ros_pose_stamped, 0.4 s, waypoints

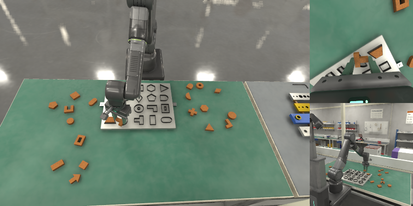R 532 -137 69, 0 -1 -100, -48 -88 1, 41. Base. Camera 1004 -47 853, -59 9 -80, 6 100 7
pose: {position: {x: 0.5317, y: -0.1368, z: 0.0687}, orientation: {x: 0.969, y: -0.247, z: -0.001, w: 0.003}}
gripper: {position: 0.0411}
base: {forward: 0.0000, left: 0.0000, turn_left: 0.000}

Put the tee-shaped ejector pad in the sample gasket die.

pose: {position: {x: 0.5179, y: -0.0782, z: 0.0675}, orientation: {x: 0.996, y: -0.094, z: 0.000, w: 0.002}}
gripper: {position: 0.0311}
